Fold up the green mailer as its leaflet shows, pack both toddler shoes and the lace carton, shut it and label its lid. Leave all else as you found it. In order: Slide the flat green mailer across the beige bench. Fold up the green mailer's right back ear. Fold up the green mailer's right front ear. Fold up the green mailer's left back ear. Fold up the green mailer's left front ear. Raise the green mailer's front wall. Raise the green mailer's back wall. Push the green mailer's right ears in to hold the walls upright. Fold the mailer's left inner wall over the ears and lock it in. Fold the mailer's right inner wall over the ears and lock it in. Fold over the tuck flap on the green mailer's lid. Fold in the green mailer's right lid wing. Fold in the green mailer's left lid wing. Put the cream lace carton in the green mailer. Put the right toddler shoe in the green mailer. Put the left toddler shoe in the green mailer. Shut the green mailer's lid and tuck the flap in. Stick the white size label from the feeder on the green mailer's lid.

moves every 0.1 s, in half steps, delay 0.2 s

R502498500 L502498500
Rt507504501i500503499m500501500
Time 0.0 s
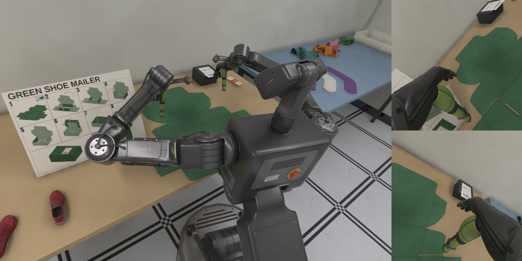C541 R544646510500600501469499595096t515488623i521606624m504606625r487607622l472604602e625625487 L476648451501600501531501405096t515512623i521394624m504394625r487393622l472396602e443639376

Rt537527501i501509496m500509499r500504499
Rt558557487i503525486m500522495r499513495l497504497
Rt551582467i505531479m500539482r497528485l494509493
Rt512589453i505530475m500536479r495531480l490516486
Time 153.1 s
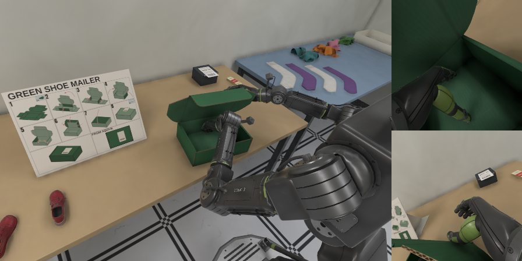C541 R550646475413540471469503595049t515515625i521581626m504578626r488579622l473581609e670631435 L539679443499600501529502404096t516512623i521394624m504393625r488393622l472397603e531647345

R492496499499494494500t500504500i500494500m500495500r500495500l500495500
R491498497499494494500t500505500i500494500m500495500r500495500l500495500
R492496499499496494500t500505500i500494500m500495500r500495500l500495500
R491498497499496494500t500505500i500494500m500495500r500495500l500495500 Lm501498500
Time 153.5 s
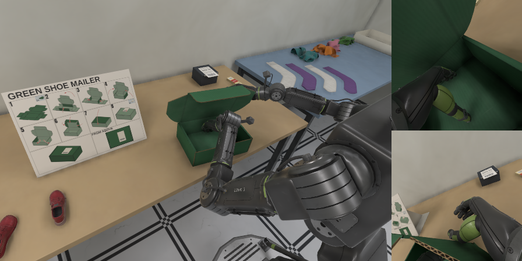C541 R548646475416544467466505594038t515520625i521574626m504572626r488573622l473576609e668627438 L539679443499600502529502404096t516512623i521394624m504394626r488393622l472397603e531646345

R490496498499494494500t500506500i500494500m500494500r500495500l500495500
R490498498499494494500t500506500i500494500m500494500r500495500l500495500
R491496497499496494500t500506500i500494500m500494500r500495500l500495500
R491496497499496494500t500506500i500494500m500494500r500495500l500495500
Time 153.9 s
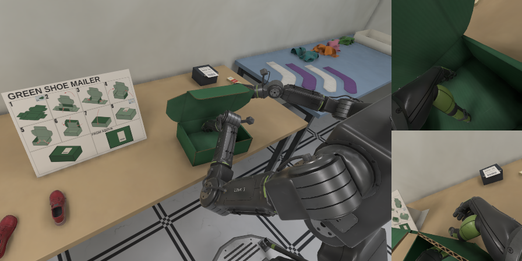C541 R547646475420547463462507592025t515526625i521567626m504566626r488567622l472570609e666625440 L539679443499600501529502404096t516512623i521394624m504393625r488393622l472397603e531646346

R489496496499496496500t500506500i500494500m500494500r500495500l500495500
R491496495499498494500t500506500i500493500m500494500r500495500l500495500 Lm502500501
R491496495499498494500t500506500i500493500m500494500r500495500l500495500 Lm502501501
R489496496t500506499i500493499m500494499r500495500l500495500 Lm502502501
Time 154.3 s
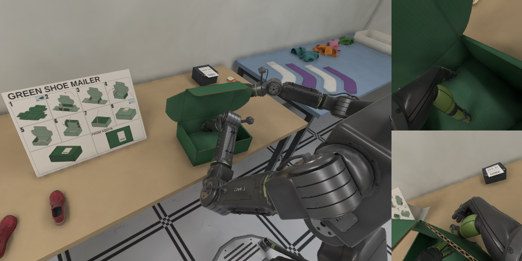C541 R546646475422549460459509591011t515534625i521560626m504558626r488561622l472563609e664623442 L539680444499600501529501404096t515512623i521394624m503391625r488393622l472397603e531646346

R491498495501500496500t500506499i500494499m500495499r500495500l500494500
Rt500504499i500497499m500499499r500494500l500493500 Lm503504502
Rt501511496i500494498m500498499
Rt502521491i499488495m500495498 Lm503505502
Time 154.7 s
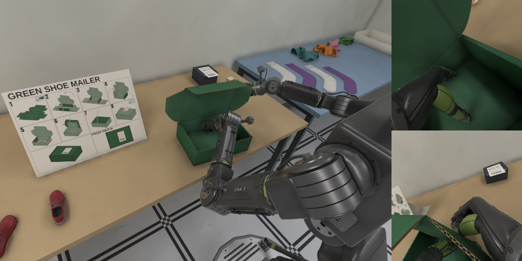C541 R545646475424550459458510590000t515540624i521552625m504551625r488555622l472557609e663622442 L539680444499600501529501404096t515512623i521394624m503391624r488393622l472397603e531646346

Rt502521491
Rt501510496i499493497m500498499 Lm503506502
Rt501500500i499497499m500501500 Lm503507502
Rt501499500i500498499
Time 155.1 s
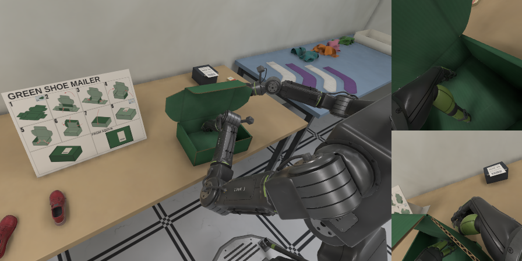C541 R545646475424550459458510590000t514545623i521552625m504550624r488551622l472553609e663622442 L539679444499600501529501404096t515512623i521394624m504391625r488393622l472397603e531646346

Lm503507502
Lm503508502
hold
Lm502509502
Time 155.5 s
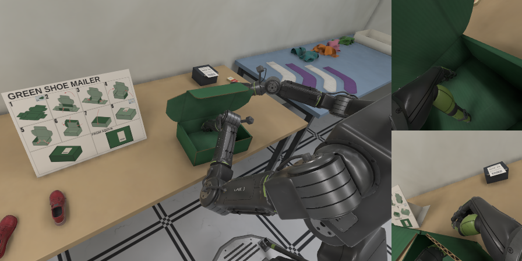C541 R545646474424550459458510590000t515542623i521552625m504551624r488551622l472553609e663622442 L538679444499600501529502404096t515512623i521394624m504391625r488393622l472397603e531646346

hold
Lm502509502
Lm502510502
R502498498
hold
Ri499497499 Lm501511502
hold
R500498498500500500500
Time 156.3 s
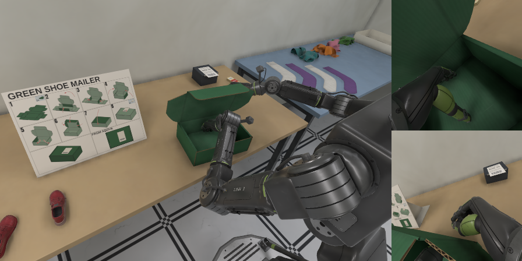C541 R545646474424551459459510590000t515542623i522552625m504551624r488551622l472553609e663622442 L538679444499600501529502404096t515512623i521394624m504392625r488393622l472397603e531646346

hold
Lm502511502
Lm502512502
hold
hold
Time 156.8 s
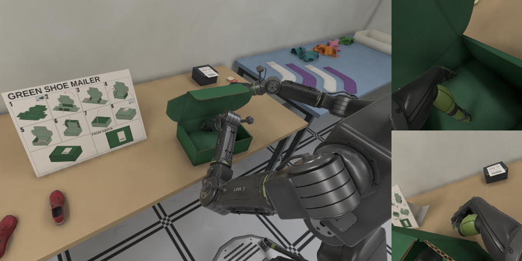C541 R545646474424551459458511590000t515542623i521552625m504551624r488551622l472553609e663622442 L539679444499600501529502404096t515512623i521394624m504392625r488393622l472397603e531646346

hold
hold
Lm501510502
hold
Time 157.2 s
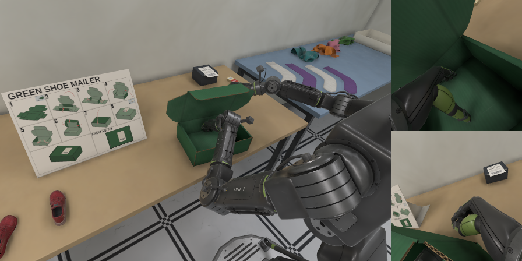C541 R545646474424551459458510590000t515542623i521552625m504551624r488551622l472553609e663622442 L539679444499600501529502404096t515512623i521394624m505395625r488393622l472397603e531646346

Lm501507502
Lm501505501
Lm500503501
Lm500502501
Lm500501501
Lm500500501
Lm500499501
Lm500498501
Lm500497501
Lm500496501
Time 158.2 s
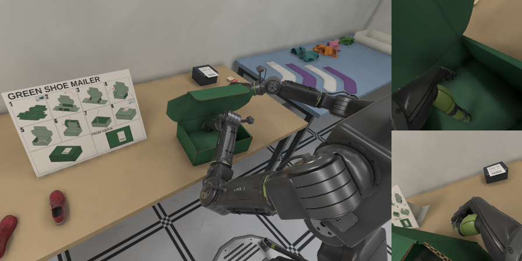C541 R545646474424551459458510590000t515542623i521552625m504551624r488551622l472553609e663622442 L539679444499600501529502404096t516512623i521394624m504398625r488393622l472397603e531646346

hold
Lm501495501
Lm501494501
hold
Lm500493500
Lm500492499
Lm500491499
hold
Lm500491499
hold
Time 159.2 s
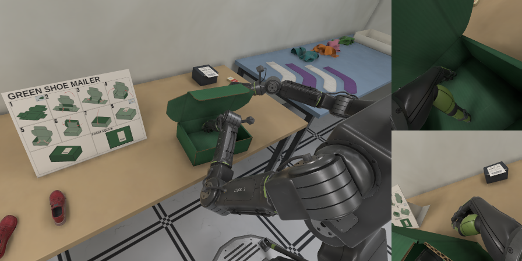C541 R545646474424551459458510590000t515542623i521552625m504551624r488551622l472553609e662622442 L539679443499600501529502404096t516512623i521394624m504395626r488393622l472397603e531646346

hold
Lm500497500
Lm500499501
Lm500501501
Lm500502501
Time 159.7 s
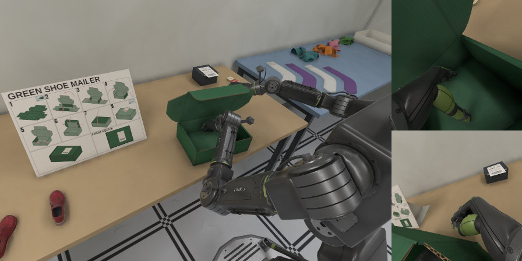C541 R545646474424551459458510590000t515542623i521552625m504551624r488551622l472553609e662622442 L539680444500600501529501404096t515513623i521394624m504389624r488393622l472397603e531646346

Lm500503501
Lm500504501
Lm500505501
Lm500505502
Lm500506502
Lm500507502
Lm500508502
hold
Lm500509502
Lm500510502
hold
Lm500511502
Lm500512502
hold
Lm500512502
hold
Lm500512502
Lm500512502
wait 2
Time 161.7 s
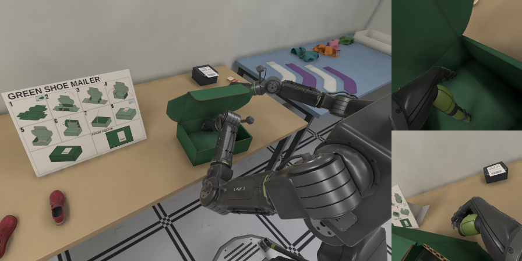C541 R545646475424551459458510590000t515542623i521552625m504551624r488551622l472553609e663622442 L539679444500600502528502404096t515512623i521394624m504394625r488393622l472397603e531646346

Lm500511503
hold
hold
Lm501510502
hold
hold
hold
Lm500509501
hold
hold
hold
hold
hold
Lm500509502
hold
hold
Lm500508502
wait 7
Lm500508501
hold
hold
hold
hold
Lm500508502
hold
hold
R519496521500506502500l500501500 L501516492
R541496544503512504500t500495501i500505501m500508502r499508501l499507502 L501520492
R557498552505518503500t500478502i501520502m500519502r499520502l498519503
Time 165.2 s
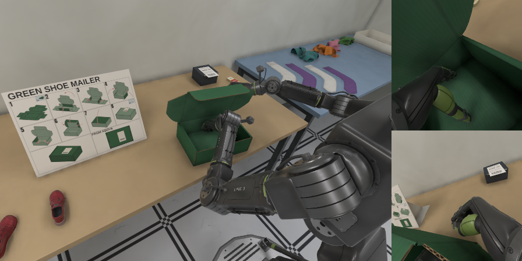C541 R545646474424551459458510590000t515542623i521552625m504551624r488551622l472553609e663622442 L539679444500600501529502404096t516512623i521394624m504394625r488393622l472397603e531646346

R560500547505522505500t500467501i501530501m500529501r500530500l499529501 L500520490
R554500536505526507500t500470500i500524500m500528500r501529499l501524499
R548504521505528507500i499518498l501516498
R545504513505528507500m500509499r500509499l502510497
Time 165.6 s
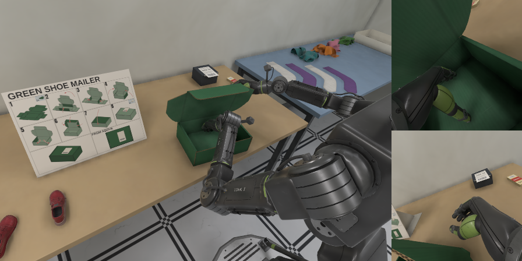C541 R556645485418549470470507595029t515524625i522569627m504568626r487569624l470570612e671622441 L539680444499600502529503404096t515512623i521394624m504394625r488393622l472397603e531647346

R545504513507528507500e526542460 Lm501507503
R543504514507530507500i500502500 Lt499500500
R538504512505530509500
R528504508505528509500 Lt499499500m501506502
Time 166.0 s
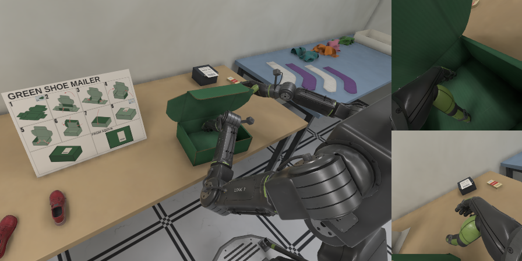C541 R566646490411545490490502599065t515506624i521587625m504587625r488588622l473587610e678629433 L539680444499600503529503404096t515512623i521394624m504394625r488393622l472397603e531647346

R517504503507528507500
R510506500507530507500 Lt501500500
R506508499507530507500 Lt501500500
R504506497507528507500
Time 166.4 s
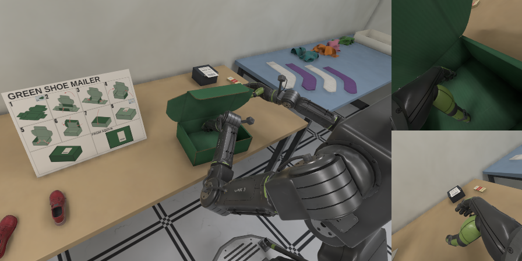C541 R573647493409539512512497599066t515506624i521587625m504587625r487588622l473586610e676642421 L539679444499600503529503404096t514512623i521394624m504394626r488393622l472397603e531647346

R503506495505528509500
R503506495505526507500
R502506498505520505500
R500502500502512502500e474510478 Lm501505501
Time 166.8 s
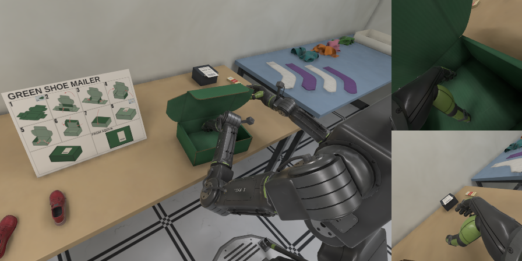C541 R575649494411533533533495594066t515506624i521587625m504587625r487588622l473586610e665654407 L539679444499600503529503404096t515512623i521394624m504394626r488393622l472397603e531647346

hold
hold
Lm500505502
hold
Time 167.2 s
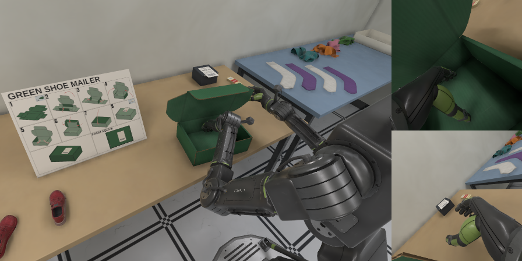C541 R575649494415530542542494590066t515506624i521587625m504587625r487588622l473586610e659657400 L539680444499600503529503404096t515512623i521394624m504394625r488393622l472397603e531647346

Lt500500499
R498498498
R496496501 Lt500499500
hold
Lt500500501
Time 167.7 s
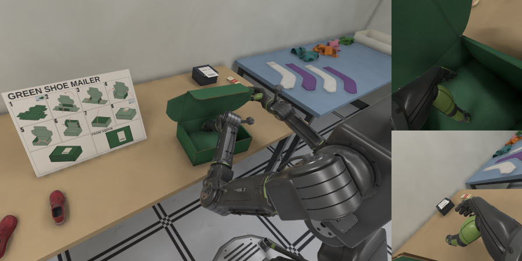C541 R575649494415530542542494590066t515506624i521587625m504587625r487588622l473586610e659657401 L539680444499600503529503404096t515512622i521394624m504394625r488393622l472397603e531647346

hold
R500500498
hold
Lt500501500
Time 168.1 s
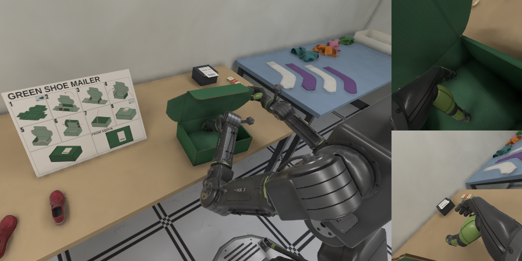C541 R575649495415530542542494590066t515506624i521587625m504587625r487588622l473586610e658657401 L539680444499600503529503404096t515512623i521394624m504394625r488393622l472397603e531647346

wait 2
R502500488505508503500e490508475
R508502472507518507500e478516449
R509502464509524509500e470518434
R508502462509526509500e465516432
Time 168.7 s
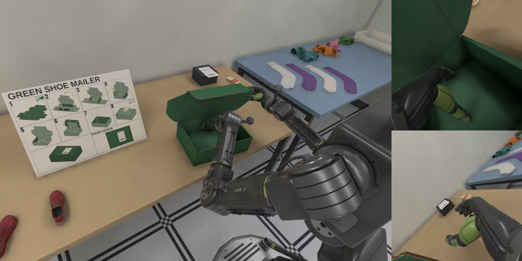C541 R575649494415529544544493589066t515506624i521587625m504587625r487588622l473586610e657658399 L539680444499600502529503404096t515512623i521394624m504394625r488393622l472397603e531647346

R502504461507524507500e467510440
R496504462503522506500e473506456
R494504462501520504500e483502470 Lm500505502
R496504462498516502500e495502483
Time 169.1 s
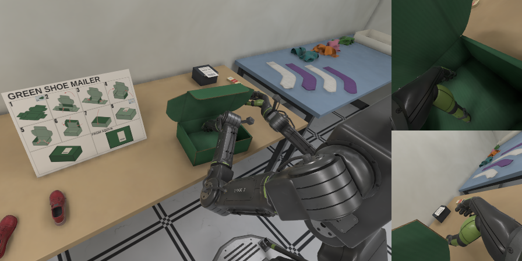C541 R577650486423521561560491579066t515506624i521587625m504587625r487588622l473586610e651661385 L539680444499600503529503404096t515512623i521394624m504394625r488393622l472397603e531647346

R492504463496512503500t501497500e500502490
R486504462496508501500t502496500e506500499
R478502465498498498500t503494500e516500512
R471500470497488496500e524498523
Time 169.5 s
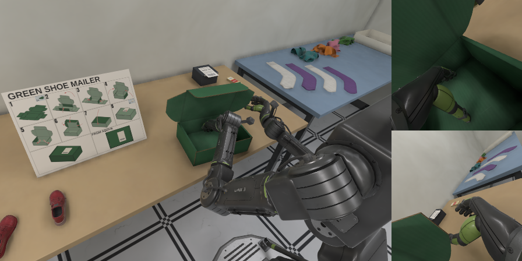C541 R578651479431520570570494571062t513510625i521587625m504587625r487588622l473586610e649661380 L539680444499600503529503404096t515512623i521394624m504394625r488393622l472397603e531647346

R470500478499484496500t503493499e530496536
R474500486501482496500t502494499e530494540 Lm501505502
R483502493499488496500t502495499e520496527
hold
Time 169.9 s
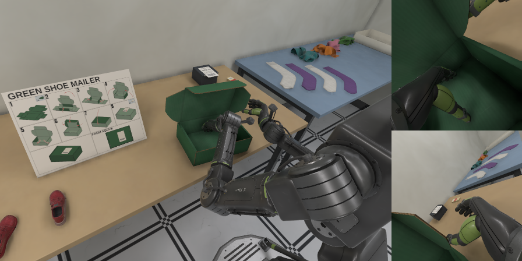C541 R573651472428522566566493575065t515507625i521587625m504587625r487588622l473586610e654661385 L539680444499600503529503404096t515512623i521394624m504393625r488393622l472397603e531647346

hold
Lt500499500
R496498501500498500500
R492494501497488496500t500495500
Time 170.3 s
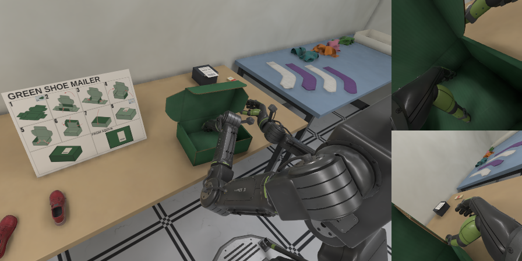C541 R571652471425523562562493578066t516506624i521587625m504587625r487588622l473586610e657660388 L539680444499600503529503404096t515512623i521394624m504393625r488393622l472397603e531647346

R484490502495478495500
R480486501495470493500
R480486501493468493500 Lt501499500
R478486501493466493500t502495500 Lt501498500
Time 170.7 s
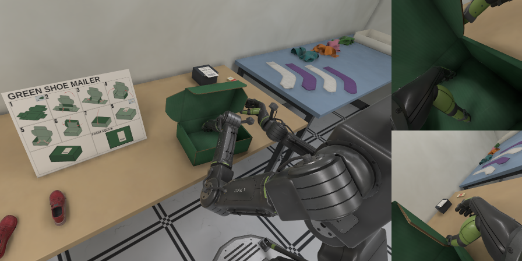C541 R569651471420525555555493583067t514506624i521587625m504587625r487588622l473586610e660660391 L539680444499600503529503404096t515512623i521394624m504393625r488393622l472397603e531647346

R474488502495466493500e537468569
R472488504495466495500t503495501 Lt500498500
R474490504495466495500 Lt500498500
R474492504495466495500t504497500 Lt500498501m501505502
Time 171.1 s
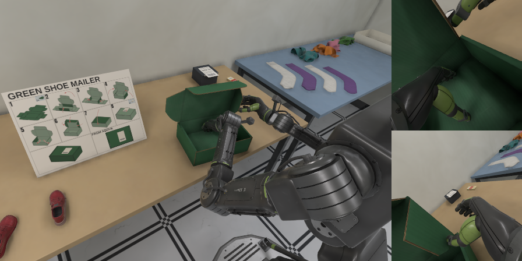C541 R564649471411532532532494595067t514506624i521587625m504587625r487588622l473586610e667655404 L539680444499600503529503404096t516511623i521394624m504393625r488393622l472397603e531647345

R470492505495466497500t503499500 Lt500498501
R467492507493466497500t503500500 Lt500498501
R465490507493466497500t503501500 Lt500499500
R467492507495470497500
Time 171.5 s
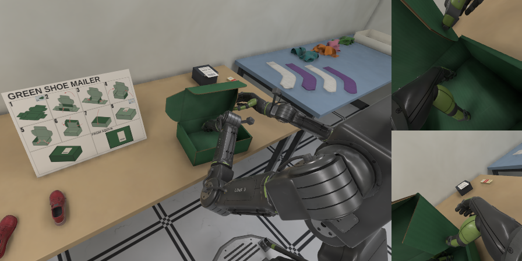C541 R559647471407536507506496600069t514503625i521587625m504587625r487588622l473586610e673645418 L539680444499600503529503404096t516509623i521394624m504394625r488393622l472397603e531647345

R472494504496478499500t503502500
R482496503498488498500t503502500 Lm501505501
Rt503503500
R498498498t503503500
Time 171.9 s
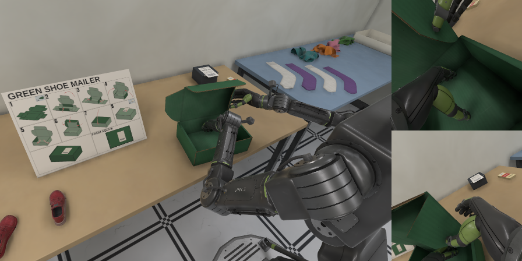C541 R552646471408537485484500599069t515503624i521587626m504587625r487588622l473587610e672634431 L539679444499600503529503404096t516509623i521394624m504394626r488393622l472397603e531647345

Rt503503500
hold
Rt502503500
Lm501505502
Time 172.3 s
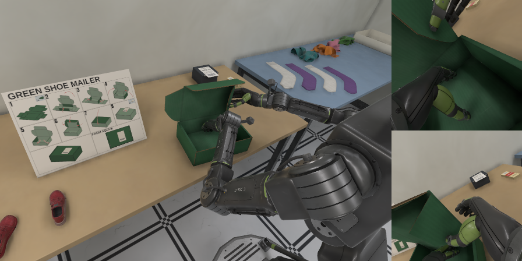C541 R551646471409538483482500598067t515505624i521587625m504587625r487588622l473587610e672633433 L539680444499600502529502404096t516509623i521394624m504394625r488393622l472397603e531646346

hold
hold
hold
hold
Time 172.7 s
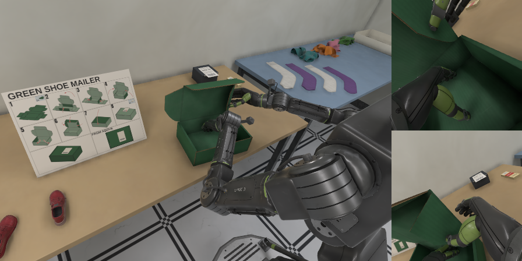C541 R551646471409538484482500598066t516506624i521587625m504587625r487588622l473587610e672633433 L539679444499600502529503404096t516509623i521394624m504394625r488393622l472397603e531646346

hold
Lm501505503
Rt501502501
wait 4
Rt501501500 Lm501505501
hold
hold
Rt500501499
Lt499499500
Lm500504502
hold
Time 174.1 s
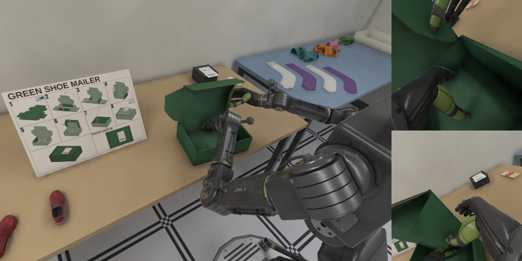C541 R551646471409538483482500598066t515506625i521587625m504587625r487588622l473587610e672633433 L539680444499600502529503404096t516509623i521394624m504394625r488393622l472397603e531646346

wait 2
Rt501502501
Lm501505502
hold
Lt500499501
Lt500499500
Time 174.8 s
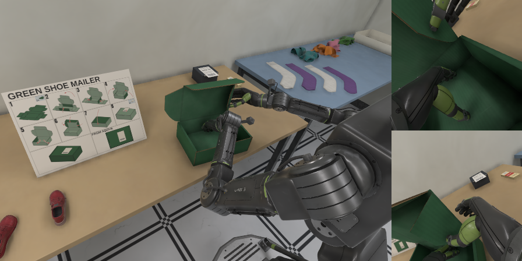C541 R551646471409538483482500598066t515506624i521587625m504587625r487588622l473587610e672633433 L539680444499600502529503404096t515509623i521394624m504393625r488393622l472397603e531647346

hold
hold
Lt501499501
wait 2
Lt501500500
Lt500500499
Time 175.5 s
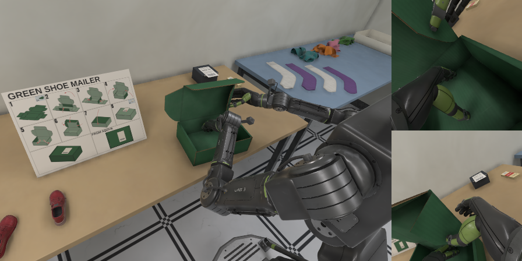C541 R551646471409538483482500598066t515506625i521587625m504587625r487588622l473587610e672633433 L539679444499600502529503404096t515508624i521394624m504394625r488393622l472397603e531646346

hold
Rt501501500
Lt500499501
hold
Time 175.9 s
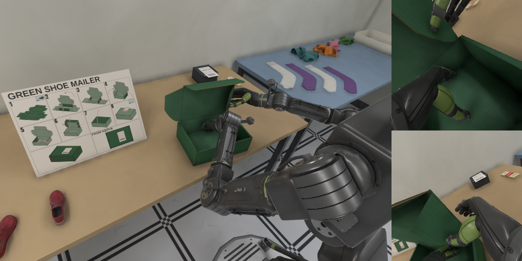C541 R551646471409538483482500598066t515506625i521587625m504587625r487588622l473587610e672633433 L539680444499600502529503404096t515508623i521394624m504394625r488393622l472397603e531646346

Lm501504501
Lt501500500
hold
Lt500500499
hold
Rt501500500i500496500m500495500r500495500l499499499
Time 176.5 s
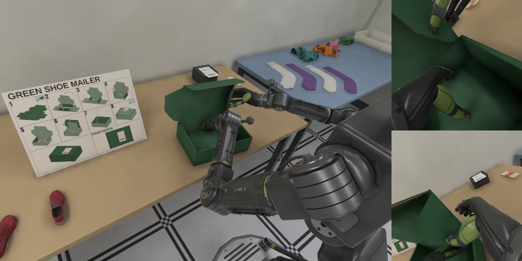C541 R551646471409538483482500598066t515506624i521587625m504587625r487588622l473587610e672633433 L539680444499600502529502404096t516508624i521394624m504394625r488393622l472397603e531646346

R494498499500498498500t500499500l499499499
R492498499499496496500i500496500m500495500r500495500l499500499 Lt500499501m501505502
R492498499499496496500i500495500m500495500r500495500l500502499
R491498497497496496500i500495500m500495500r500495500l499503498
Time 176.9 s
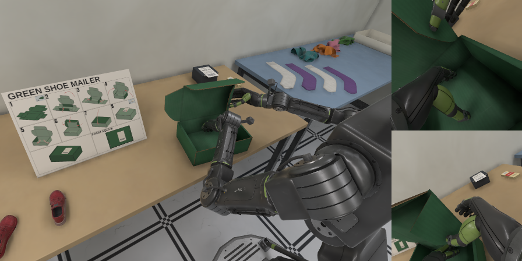C541 R551646471409538483482501598063t515506624i521584625m504583625r487584622l473584611e672632433 L539680444499600502529502404096t516509623i521394624m504393625r488393622l472397603e531646346

R489498496497496494500i500495500m500495500r500495500l499504498
R489498496499496494500i500495500m500495500r500495500l499508498 Lm501504503
R490498498499496494500i500495500m500495500r500495500
R490498498497496494500i500495500m500495500r500495500
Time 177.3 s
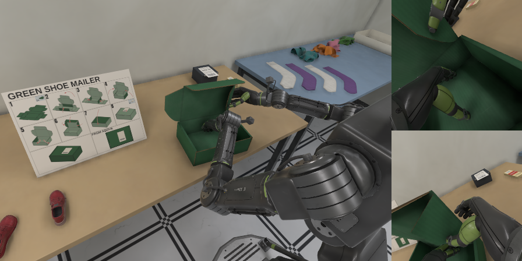C541 R550646471411541479478503598059t514505624i521579626m504578625r487579622l473583611e671629436 L539680444499600502529502404096t516508624i521394624m504394625r488393622l472397603e531646346

R490498498497494494500i500495500m500495500r500495500 Lm501504502
R490496500499494494500i500494500m500495500r500494500 Lt500500499
R490496500499496494500i500494500m500495500r500494500
R490498498497496494500i500494500m500495500r500494500e490478516 Lm501504501
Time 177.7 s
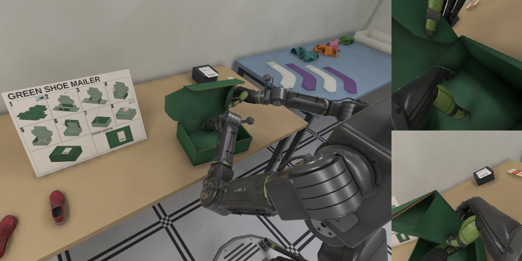C541 R548646470414544475475505597053t514504624i521573626m504572625r487573622l472590609e670625439 L539679444499600503529503404096t516508624i521394624m504394626r488393622l472397603e531646346

R487498496497494494500i500494500m500495500r500494500 Lt500501500
R490498498499496494500i500494500m500495500r500494500 Lt500503500
R490498498499496494500i500494500m500495500r500494500 Lt500503500
R491498497499496496500i500494500m500495500r500494500
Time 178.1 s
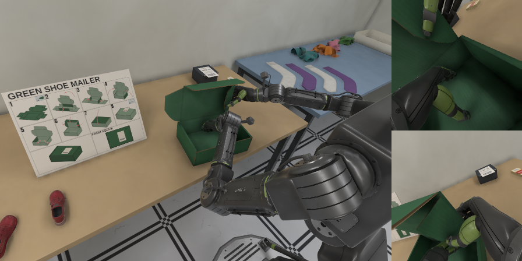C541 R546646470417547471471507595047t514504624i521566626m504565625r487565622l472590609e668620442 L539679444499600503529503404096t516508623i521394624m504394625r488393622l472397603e531647345

R491498497497496496500i500494500m500495500r500494500
Ri500494500m500495500r500494500 Lt500499500
R494498499499498496500i500494500m500495500r500494500
Ri500494500m500495500r500495500
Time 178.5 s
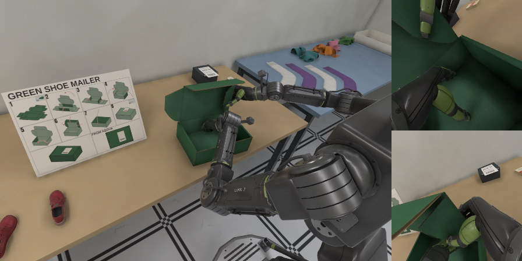C541 R545646470419550468468510594040t514504624i521558626m504559625r488558622l472590609e666618444 L539680444499600503529503404096t516510623i521394624m504394625r488393622l472397603e531646346

Rm500494500 Lt500498500
R498498498t501508500i500496498m500499499r500496499
Rt502518499i500493496m501498498
Rt502528497i499490494m501497497l500499500 Lt500498501
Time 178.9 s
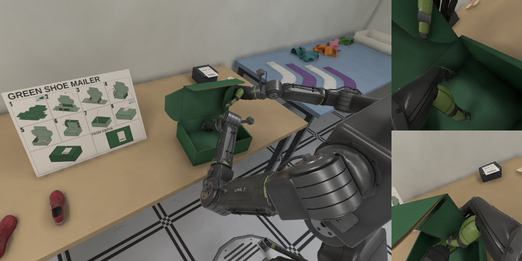C541 R544646470421551467467510594034t514504624i521552626m504553626r488552622l472590609e665616445 L539680444499600503529503404096t516510623i521394624m504394625r488393622l472397603e531647345

Rt503528496i499490495m501496497r501496498
Rt502521496l501499500
Rt501510498i500495498m500498500r501495498l501498500
Rt501512497i500489496m500493500r501496498 Lt500499500
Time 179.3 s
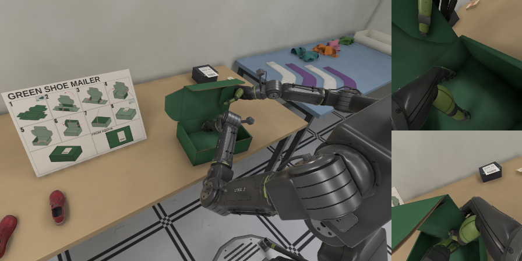C541 R544645469421551467467510594009t515523623i520544622m505550623r488550621l472589609e665617445 L539680444499600502529503404096t516509623i521394624m504394625r488393622l472397603e531646346

Rt501515497i499488496m500493500
Rt501519495i499487494m500493498r501495498l500498500 Lm500503502
Rm500495498r500497498
Rt503526493i499490495m500495498r500498499
